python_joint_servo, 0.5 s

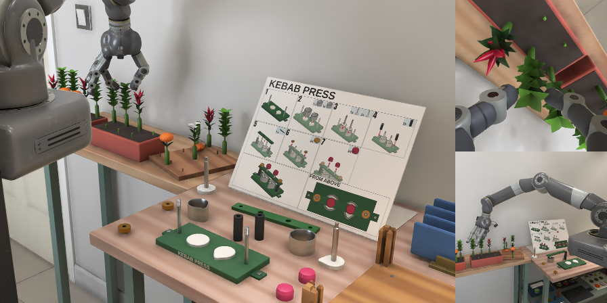R joints -12 63 23 56 -38 57 -103, 793 316 194, 22 13 -97, -51 86 0, 29, tips 0 -28 176, 30 95 177, 0 25 178, -30 106 171. Torso joints 934. Camera -544 -671 583, 85 41 -34, 44 -90 1
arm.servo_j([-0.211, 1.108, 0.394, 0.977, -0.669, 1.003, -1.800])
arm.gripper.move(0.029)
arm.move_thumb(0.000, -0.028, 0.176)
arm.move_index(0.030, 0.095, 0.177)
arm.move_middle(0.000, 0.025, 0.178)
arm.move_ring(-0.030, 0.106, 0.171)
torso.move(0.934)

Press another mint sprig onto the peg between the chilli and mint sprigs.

arm.servo_j([-0.210, 1.102, 0.394, 0.982, -0.669, 1.002, -1.798])
arm.gripper.move(0.038)
arm.move_thumb(0.000, -0.033, 0.176)
arm.move_middle(0.000, 0.030, 0.178)
arm.move_ring(-0.030, 0.108, 0.171)
